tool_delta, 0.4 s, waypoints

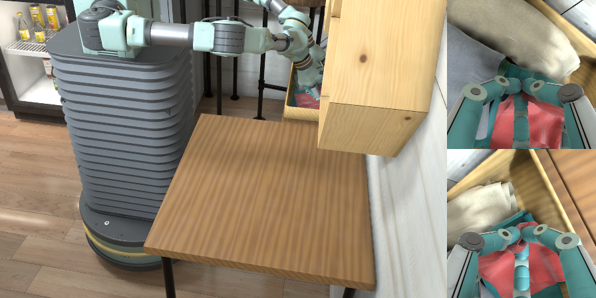R 342 786 1280, 53 85 -1, -81 49 -32, 3, tips 0 -10 145, 8 3 144, -8 4 144. L 364 784 1385, 49 85 -20, 62 -50 -61, 2, tips 0 9 145, 8 -4 144, -7 -5 144. Base. Camera 846, 0 62 79, 100 0 0

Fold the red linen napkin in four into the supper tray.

R502500514500500500497t500508496i488495493m511493493 L501500515502499500498t500492496i489506493m512507493 B500501500
